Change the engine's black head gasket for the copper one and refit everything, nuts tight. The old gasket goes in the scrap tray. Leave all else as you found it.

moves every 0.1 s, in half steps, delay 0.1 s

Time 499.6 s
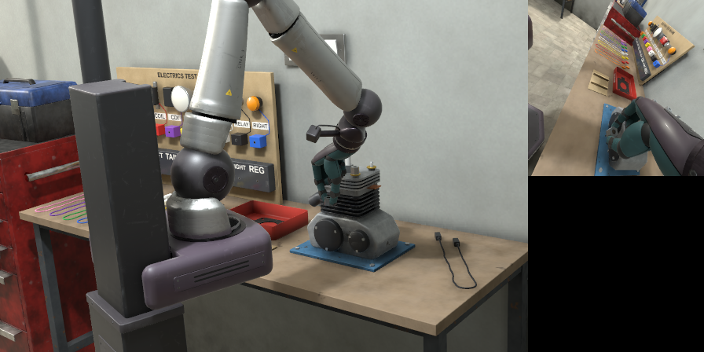C516 R521620634501600500448500586005t515532624i516559625m507545563r490542556l478542551e483506586

R545394554501448502500
R559430573500422500500
R573462588500408500500
R583482602500402500500
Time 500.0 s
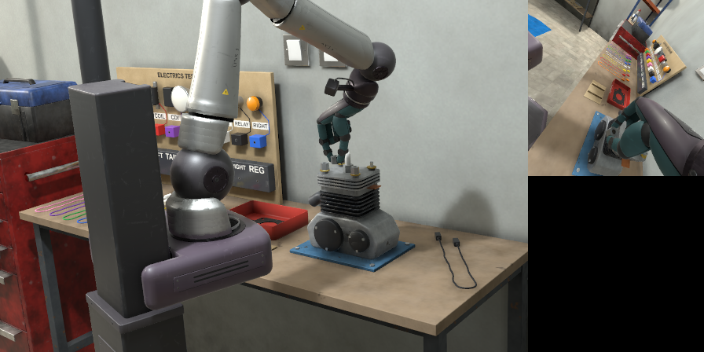C516 R527601642500600500431500572005t515532624i516559625m507545563r490542556l478542551e483506587

R589494609501400502500e631598618
R586508605500406500500
R577526594500418500500
R556544570500440500500
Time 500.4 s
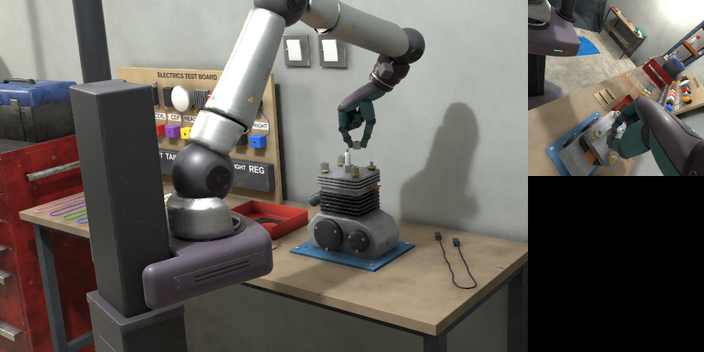C516 R541599658500600500403500526005t515532624i516559625m507545563r490542556l478542551e503519604

R532554541502464499500
R515548517
R503530503
hold
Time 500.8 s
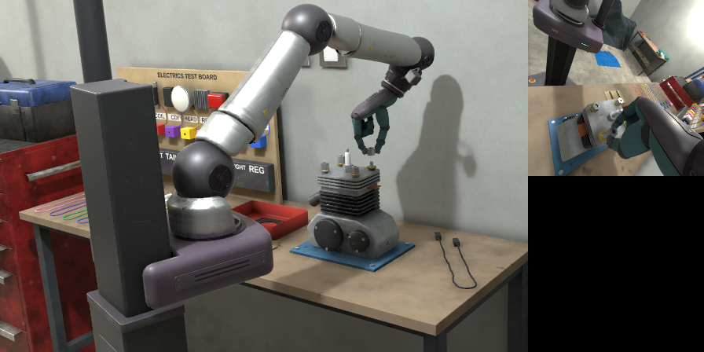C516 R548607667499600500400499499005t515532624i516559625m507545563r490542556l478542551e513533615

R499504498
hold
hold
hold
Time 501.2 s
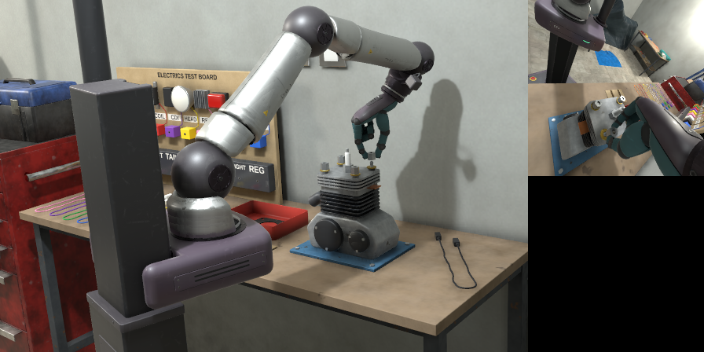C516 R548609668500600500400500499005t515532624i516559625m507545563r490542556l478542551e514533615

hold
R499498496
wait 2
R499504496
R499510496
R499514496
R499516496
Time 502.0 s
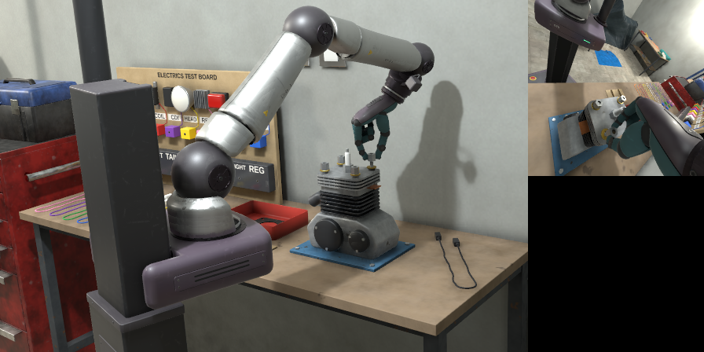C516 R548610667500600500400500499005t515532624i516559625m507545563r490542556l478542551e514533615

hold
hold
hold
hold
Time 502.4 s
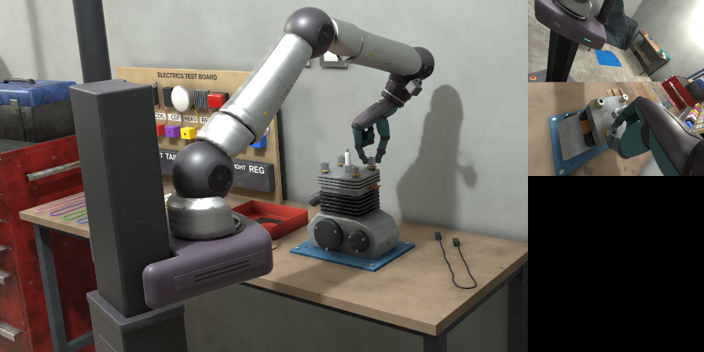C516 R548612667500600500400500499005t515532624i516559625m507545563r490542556l478542551e514534615

R499500498500544500500
R499500498500588500500
R501498498500626500500e463436446
R501498498500640500500t501511497i502489496r499501499
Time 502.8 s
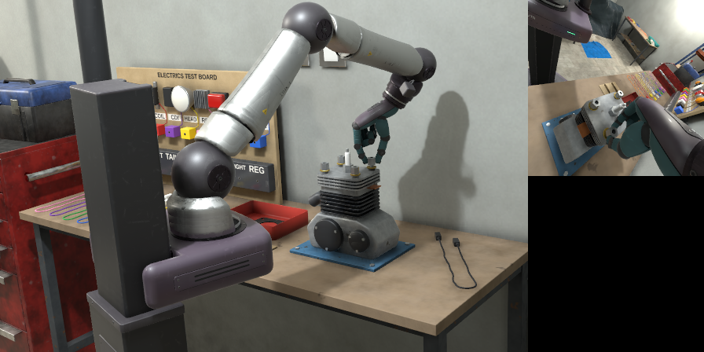C516 R548612667500600500403500524005t515532624i516559625m507545563r490542556l478542551e513531613

R501498498500644500500
R503498497502644499500
R503498495502644499500t502513496
R503498495502644499500e400438467
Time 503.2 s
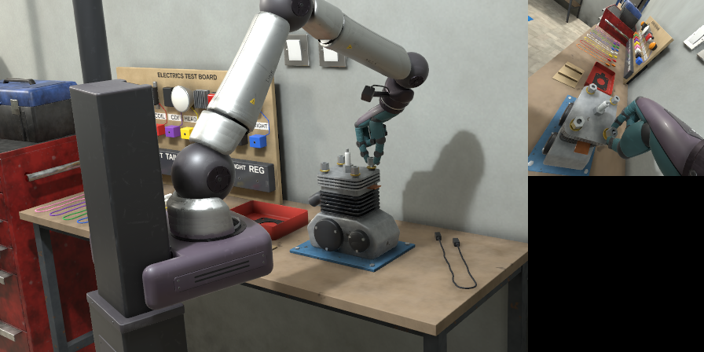C516 R549612668500600500449500586005t515531624i516558625m507545563r489543556l478542551e503520604

R503498495500644500500i502489496
R501498496500642500500t503514496i502488496
R501498496499626498500i502487495
R498500494501608498500
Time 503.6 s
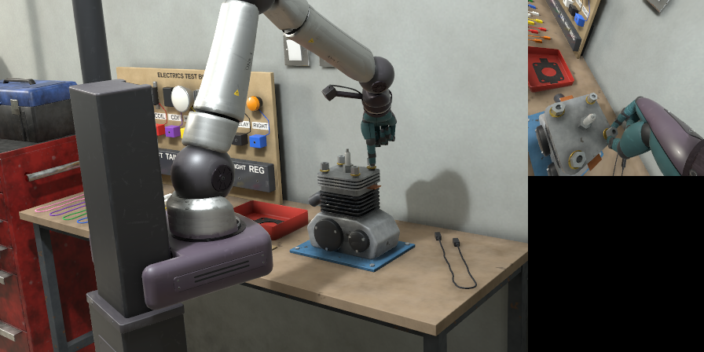C516 R549612667499600499525501597005t515532624i517559625m507545563r489543556l478542551e488511599

R499500496499594498500
R499500496499588498500
R499498498499584498500e404516573
R499500498499584498500t503514495i502485494e395530588
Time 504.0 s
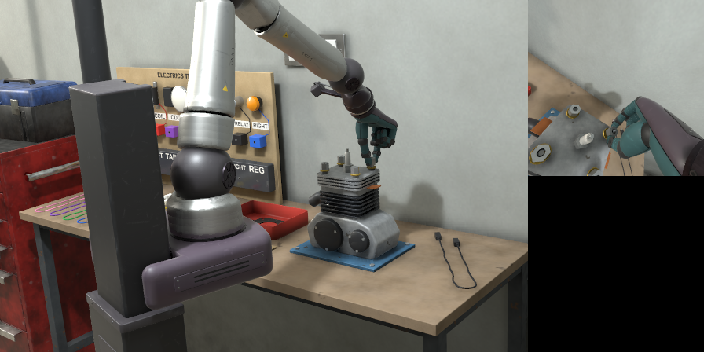C516 R549612667498600500571501570005t515533624i516559625m507545563r489543556l478542551e475509603

R499500496498588499500t503515495
R499500496498604499500i502484494
R497498497495620497500t502518494i502483494
R498496499495632497500
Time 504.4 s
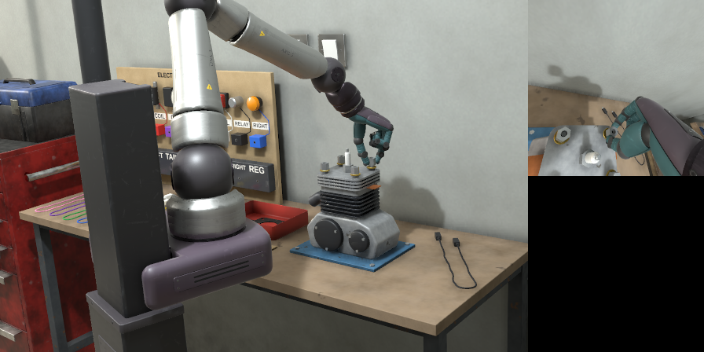C516 R549612666498600501596502526005t517532624i516558624m507545563r489543556l478542551e458515619

R496496499495640497500
R498496499497642497500
R496496499497644497500t502517494i503485494
R496498499496644499500t502515495i502486495
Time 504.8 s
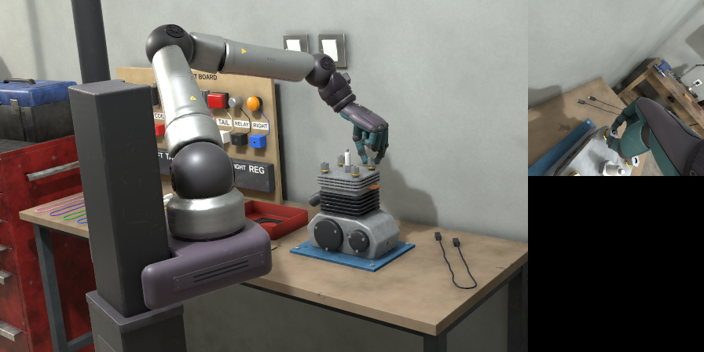C516 R549612666499600502588502453005t515532624i516558625m507545563r489543556l478542551e443539642

R496498499496646501500t503514496i502488496
R496498499496646501500t503513496
R496498499497636503500i502489496
R498498499497596503500t504511497i502489496
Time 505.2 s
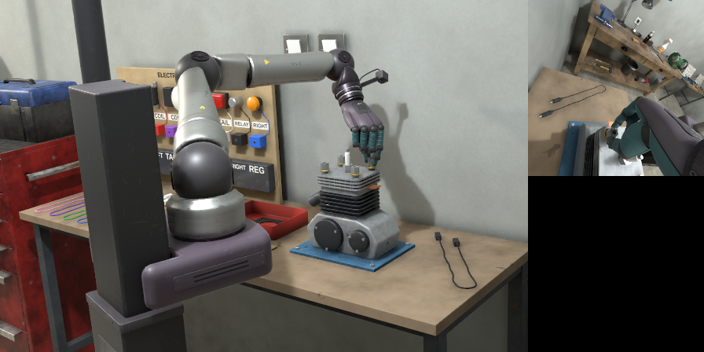C516 R549612666501600502528501404005t514532624i516559625m507545563r489543556l478542551e455555653

Ri502490496
hold
Rt504512496i502489496
Rt504515495i502486495
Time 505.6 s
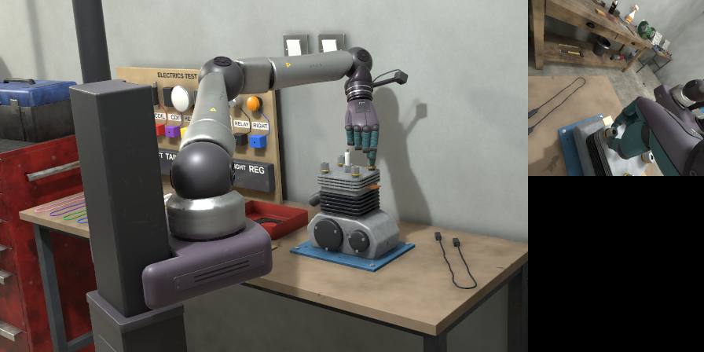C516 R548612666501600501496501400005t515532624i516559625m507545563r489543556l478542551e467559655

R499498498498500501500t504517495i502484494
Rt502508498i501492498
R502496499t500499500i501500500
R502496499498492501500t500497500i500502500e499510504
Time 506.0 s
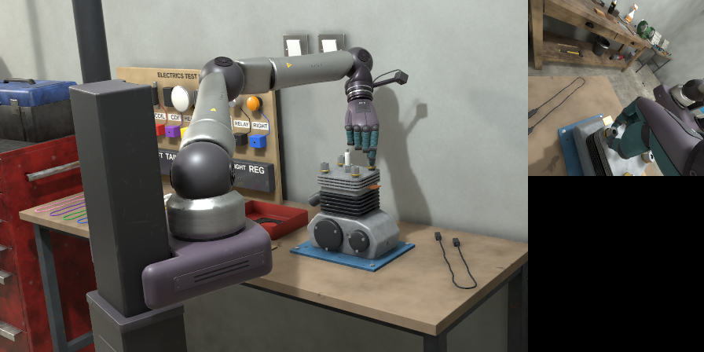C516 R548612667500600500496500400005t515532624i516560625m507545563r489543556l478542551e467559655

R502498499498484501500t500495500i500504500
R499500498500452500500t500494500i499506500m500499503r500498502l500499502
R498500499500412500500t500496500i499506500m500498504r500499504
R497498497500376500500m500498507r501497505l501498505
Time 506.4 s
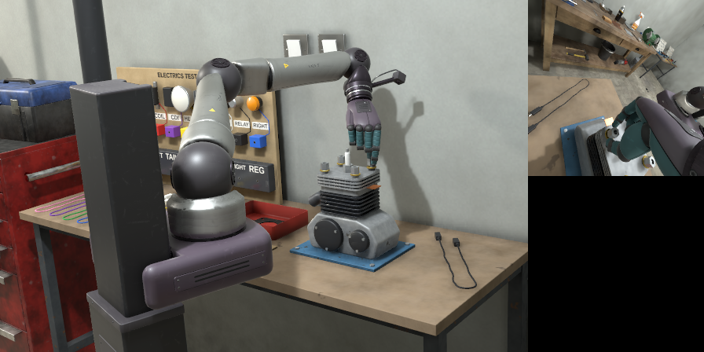C516 R549612667500600500509500400013t515526624i516565625m507544565r490542557l478542552e465560655

R497496497500356500500m499499507r500499506l501497504e375432457
R499496496500350500500r500500504l501498505
R499498496499348498500m500501504r500501503l501499504
R499500496499346498500r500500502l501500502
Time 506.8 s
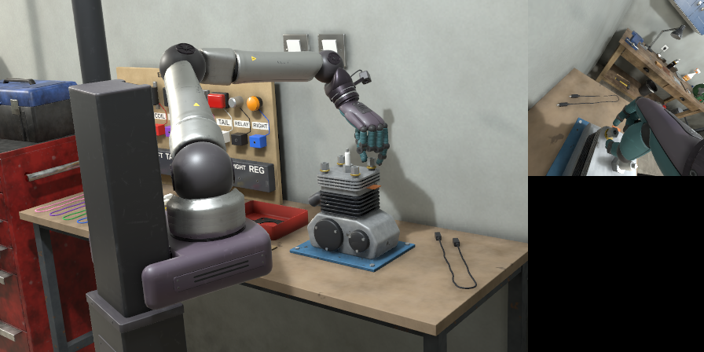C516 R549612667499600501575502434015t515525624i515568625m506542572r490540563l479539557e447550650

R499500496499346498500m500501502r500500502l500500501
R497500497499356498500
R498500499501372498500r500500501
R496498499501388498500
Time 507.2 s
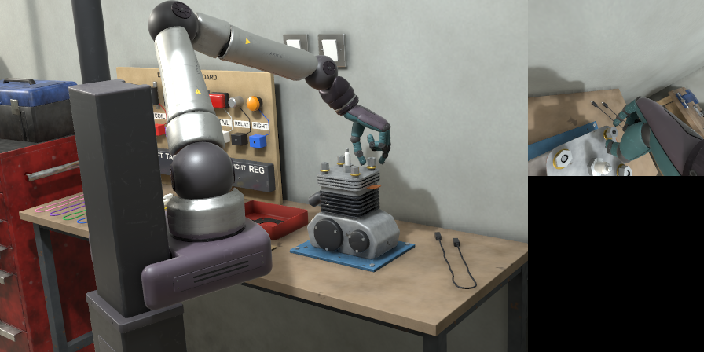C516 R549612666498600499600502509016t514525624i515568625m506543574r490541565l478539559e447527632

R496496501503398497500e624416368
R498492501503404497500e614442385
R500490500503408497500e603464406
R499492498503408497500e597480422
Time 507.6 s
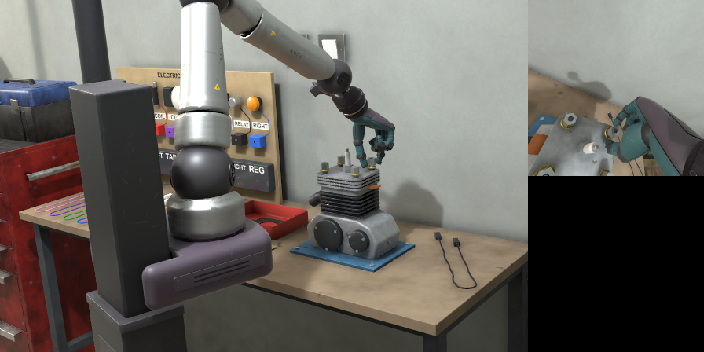C516 R549613667499600499579502561016t514525624i515568625m506543574r490540566l478539559e466511611

R500492500504400499500
R500492500504390499500
R500492500504378501500
R500494500504364501500
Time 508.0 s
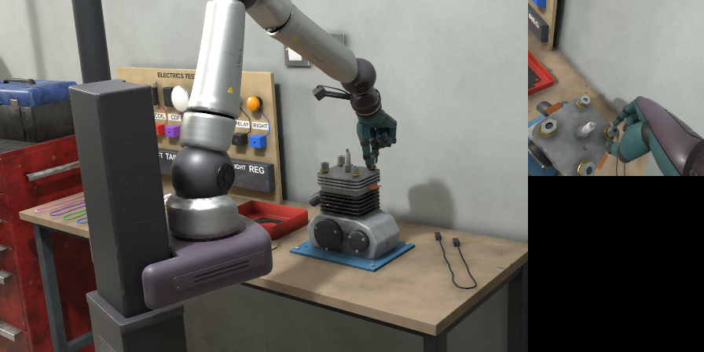C516 R549612667500600498536502593016t514525624i515568625m506543574r490540566l478539559e481509601

R500494500502354501500
R499496498502348501500e608562533
R499496496503346503500
R499498496501346504500
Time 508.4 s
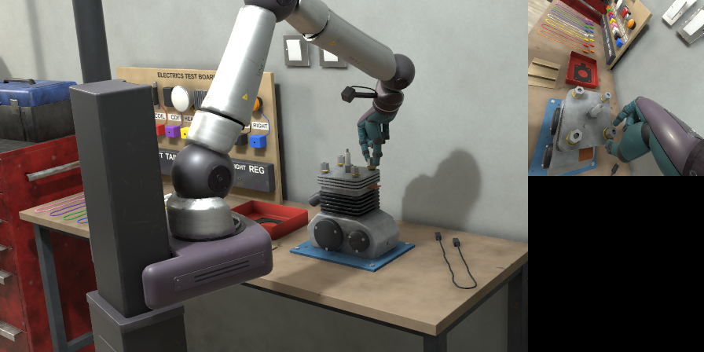C516 R549612667501600499460501592016t514525624i515568625m506543574r490540566l478539559e497515601

R498498494501372504500t501504500i500495500
R498500494501418502500
R498498494501466502500t500504500i500495500
R499498496500500500500t500503500i500495500
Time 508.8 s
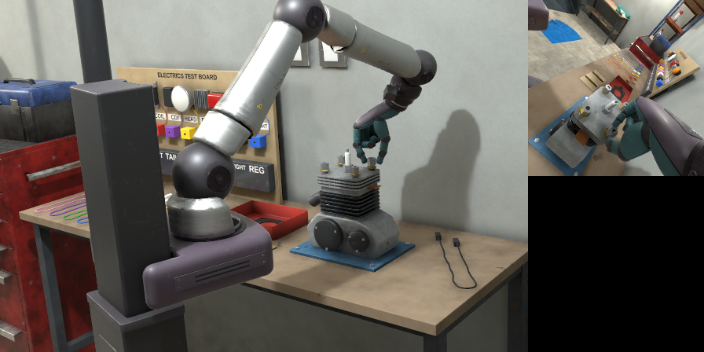C516 R549612667500600500413500549010t515529624i515564625m506544574r490540566l478539559e509525608

R501498498500538500500t500503500
R501498498500582500500t500503500e458458474
R501498496500620500500t500499500
R499498496500642500500t501506498i502491497m500500499r500500499
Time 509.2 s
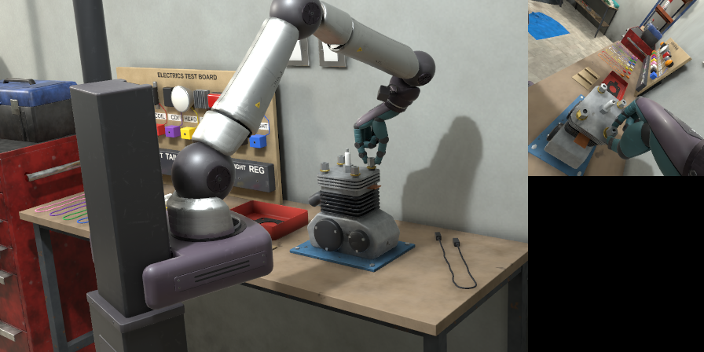C516 R549612667500600500426500568006t515531624i515562626m506544574r490540566l478539559e508524606

R499498496500650500500t502514495i503484494m500500497r500500497l501501498
R501498496500654500500t503519493i504480492
R498498494502646499500t503519494i503482493m500500497r500500497l501501497
R498498494502632499500i502482493m500500497r500500497e400466498
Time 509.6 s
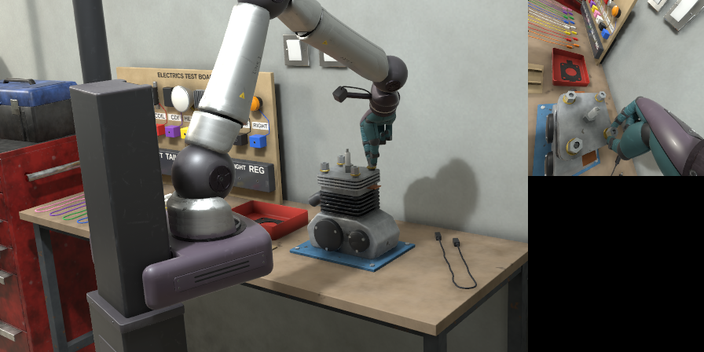C516 R549612667500600499499501600005t515532623i518560625m506544571r490541563l479540557e493513600

R497498495501618498500m500500497l500500498
R497498497499606498500t503517494m500500497r500500497l500500498
R497498497499596498500m500500497l500500498
R498498499499590498500e403514571
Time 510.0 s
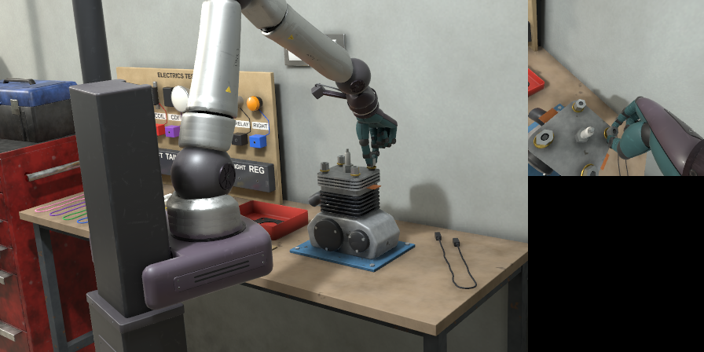C516 R549612667499600499560501580004t515533623i516560625m506544568r490540560l479540554e478509601

R498498499499586498500m500500497r500501497l500501498
R498498499499590498500
R499498498499596498500
R498496499499606498500m500501498r500501499l500501499
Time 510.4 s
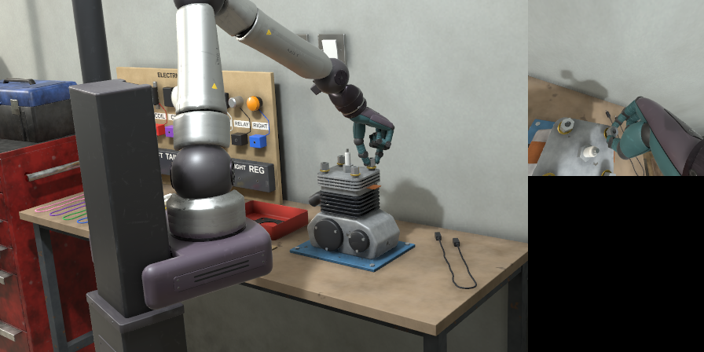C516 R549612666498600500590501543004t516533623i516560625m507544565r490541557l478541552e463512613

R498496499497620497500
R498496501497636497500
R498496501497646497500r499501499
R498496501498652499500
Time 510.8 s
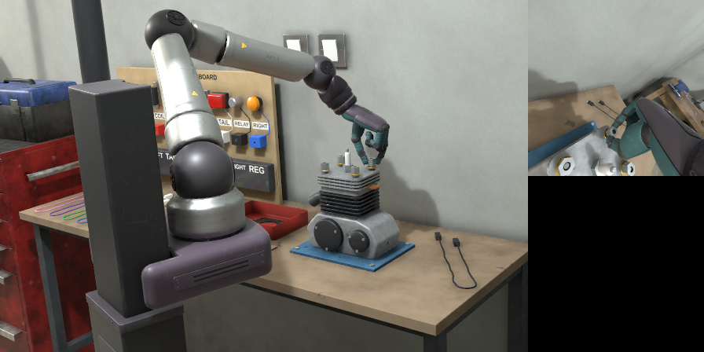C516 R549612666499600501598501478005t516532624i516559625m507545563r490542556l478542551e444531636

R498496501498652499500
R498498501498654501500
R498498499498654501500
R498498499498644501500
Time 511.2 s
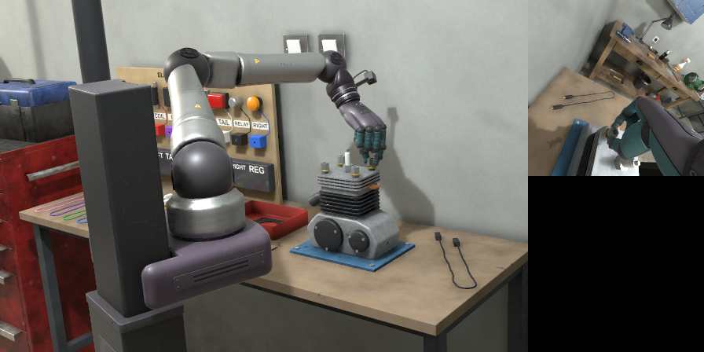C516 R549612667500600501549501413005t514533623i516560625m507545563r490543556l478542551e449553652

R498496499496602501500
hold
R498496499499522502500
hold
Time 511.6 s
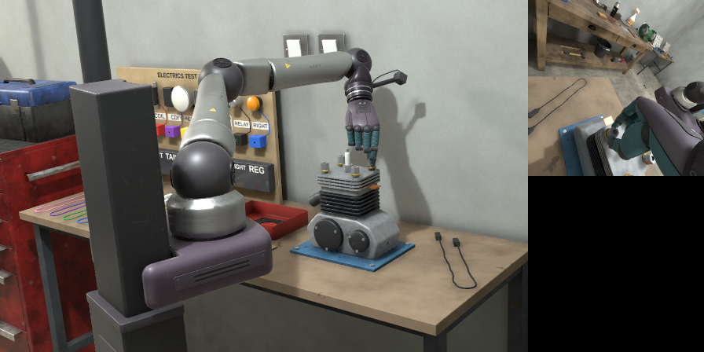C516 R549612667501600500497500400005t514533623i516560625m507545563r490543556l478542551e466560655

hold
Rt504516495i503483494
R499496498500498500500t501508498i501492498
Rt499500500i500501500
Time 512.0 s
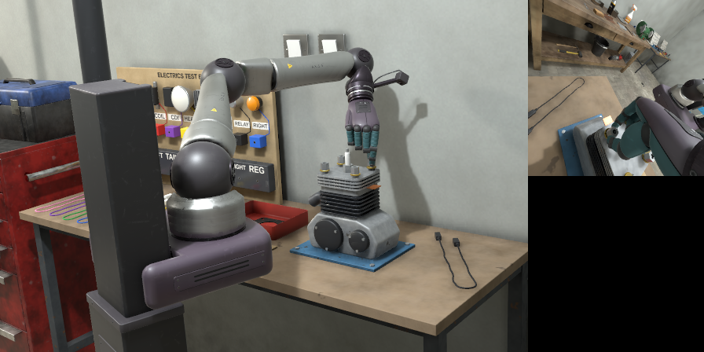C516 R548612667500600500495500400005t515533624i516560625m507545563r490543556l478542551e468560655

R501498498500492500500t500497500i500502500
R499498498500482500500t500496500i500504500
R499500498500446500500t500494500i499505500m500499503r500499502l500499502e446490498
R499498496500406500500t500496501i499505500m500498504r500499504l501498503
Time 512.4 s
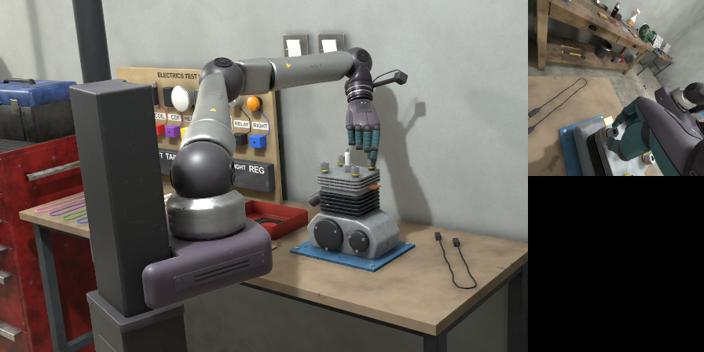C516 R549612667500600500501500400010t515529624i516564626m507545563r490543556l478542551e467560655

R497498497500374500500m500499508r501497505l501497504
R498496494500358500500r500499506l501499504e377432456
R499498496500354500500r500500504l500500503
R499500496499352498500m500500502r500501503l500500503
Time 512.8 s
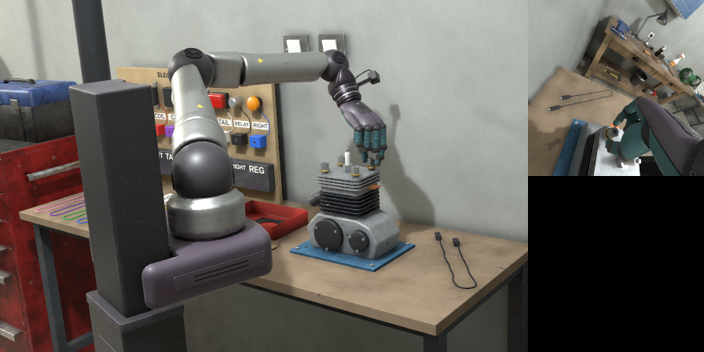C516 R549612667499600501562501421015t515526625i515568626m507543571r490540562l479539556e451553652

R499500496499352498500m500500502r500500502
R499500496499354498500m500500502r500500502
R499500496499362498500m499500502l501500501
R497502497501374498500r500500501
